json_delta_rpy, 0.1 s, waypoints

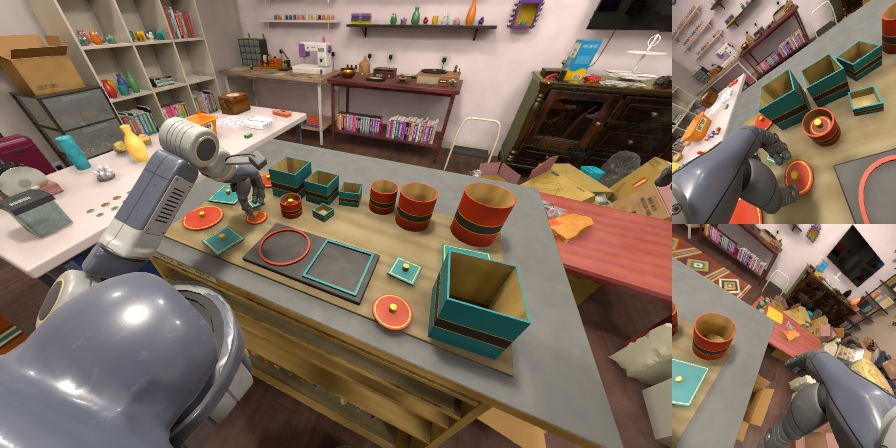R 555 -151 254, 0 0 -100, 100 0 0, 96, tips 15 -12 123, 21 106 124, 4 106 125, -13 107 122, -28 104 102. L 399 523 57, 0 -1 -100, -90 -44 0, 35, tips 15 -22 125, 24 -72 125, 6 -71 125, -10 -40 66, -21 -39 60. Base. Head 36 40. Camera 102 51 427, 62 45 -64, 58 -81 0

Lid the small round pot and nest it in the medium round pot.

{"right": {"position": {"x": 0.3, "y": -0.3, "z": -0.1}, "rotation": {"roll": 0.1, "pitch": -0.1, "yaw": 0.0}}, "left": {"position": {"x": 0.0, "y": 0.0, "z": -15.8}, "rotation": {"roll": 0.5, "pitch": -0.3, "yaw": 0.0}, "grip": 0.22, "thumb": {"thumb_x": 0.0, "thumb_y": -7.7, "thumb_z": 0.0}, "index": {"index_x": 0.0, "index_y": 8.7, "index_z": 0.0}, "middle": {"middle_x": 0.0, "middle_y": 6.2, "middle_z": 0.0}, "ring": {"ring_x": 0.0, "ring_y": -0.1, "ring_z": -0.6}, "little": {"little_x": 0.2, "little_y": 0.0, "little_z": 0.1}}, "base": {"forward": 0.1, "left": -0.5, "turn_left": 0.0}, "head": {"pan": -0.2, "tilt": 0.0}}
